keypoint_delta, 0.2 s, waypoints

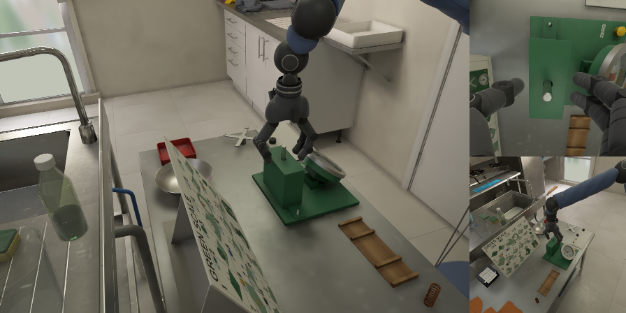R 115 501 757, -1 100 3, 94 0 33, 68, tips 0 -46 174, 15 44 175, -15 45 175. Base. Camera 650, -2 55 83, 100 3 0

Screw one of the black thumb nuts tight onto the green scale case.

R500488502514501505488501496t500507490i500490486m500490486 B500500500
